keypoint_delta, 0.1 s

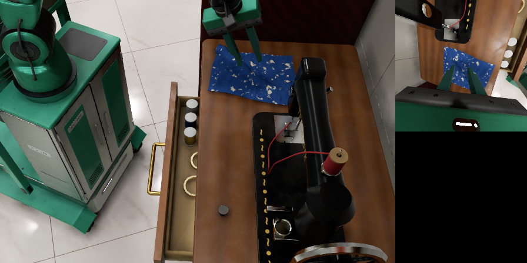R 148 741 735, 39 92 -1, -92 39 6, 40. Camera 1697, 2 83 56, 100 -2 0

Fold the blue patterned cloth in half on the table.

R560513509470518501474502499
